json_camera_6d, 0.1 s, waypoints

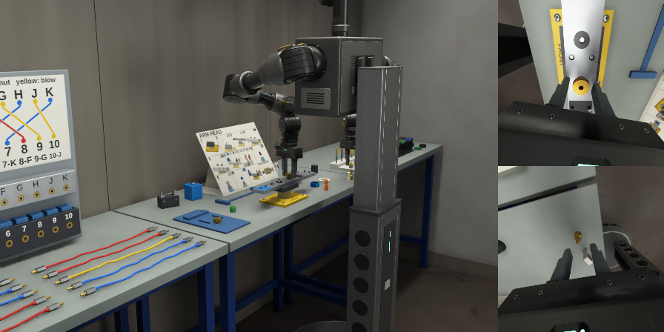R 490 -12 2459, 1 98 21, 79 13 -60, 35. L 169 33 2166, 1 98 22, -64 -16 75, 42. Base. Camera 613, -1 -98 -22
{"right": {"position": [0.490, -0.012, 2.459], "rotation": [0.614, -0.173, 0.770, 0.790, 0.126, -0.600], "gripper": 0.035}, "left": {"position": [0.169, 0.033, 2.166], "rotation": [-0.765, 0.146, -0.627, -0.644, -0.161, 0.748], "gripper": 0.042}, "base": [0.000, 0.000, 0.000]}

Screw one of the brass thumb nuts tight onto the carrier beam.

{"right": {"position": [0.490, -0.012, 2.459], "rotation": [0.614, -0.174, 0.770, 0.790, 0.128, -0.600], "gripper": 0.035}, "left": {"position": [0.169, 0.034, 2.166], "rotation": [-0.190, 0.214, -0.958, -0.982, -0.030, 0.188], "gripper": 0.002}, "base": [0.000, 0.000, -0.001]}
